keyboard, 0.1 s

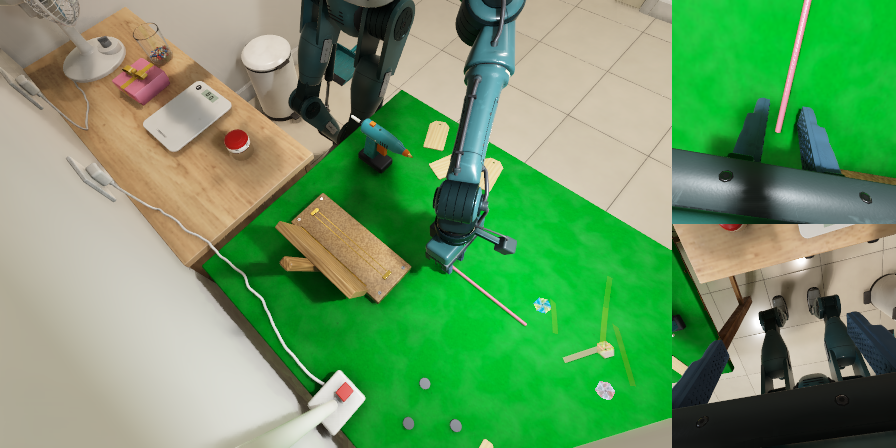R -278 349 719, 0 100 0, -71 0 71, 110. L 173 676 220, 15 98 -15, -71 0 -70, 28. Camera 704, -9 90 42, 99 10 0

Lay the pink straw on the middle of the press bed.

L> f5
